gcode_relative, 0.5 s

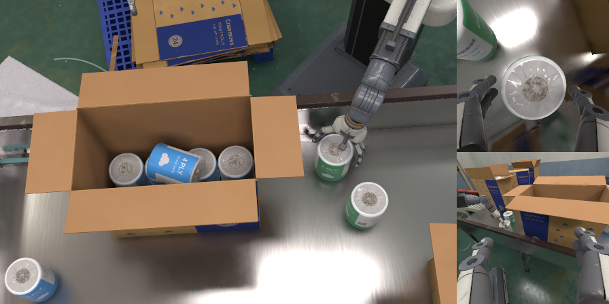R 644 -281 467, 31 86 -40, 93 -36 -3, 126, tips 0 -75 146, 12 74 147, -12 74 147. L 545 271 129, 24 -7 -97, 24 -96 13, 117, tips 0 67 146, 12 -66 147, -12 -66 147. Camera 1153 542 1580, -25 -32 -91, -67 73 -7

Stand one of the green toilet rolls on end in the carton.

T2 G91 G1 X1.4 Y0.2 Z-10.5 A0.0 B0.0 C0.0 S105.8
T2 M100 (thumb) 0.0 1.3 -0.1
T2 M100 (index) 0.0 10.3 -0.5
T2 M100 (middle) 0.0 9.6 -0.5
